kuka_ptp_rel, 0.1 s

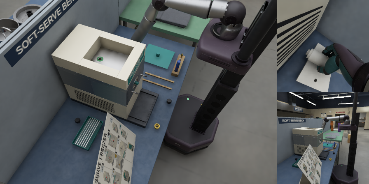R joints -6 94 9 63 6 -15 -9, 648 145 44, -1 10 -100, 99 12 0, 39, tips 15 16 124, 21 71 126, 4 69 126, -12 69 122, -27 90 109. Torso joints 900. Base. Camera 98 970 1188, 22 -51 -83, -89 -45 4

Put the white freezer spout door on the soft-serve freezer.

GRIP(20.6)
SET_thumb({thumb_x 1.5, thumb_y 14.1, thumb_z -5.1})
SET_index({index_x 0.0, index_y -7.5, index_z -2.1})
SET_middle({middle_x 0.0, middle_y -3.3, middle_z -1.0})
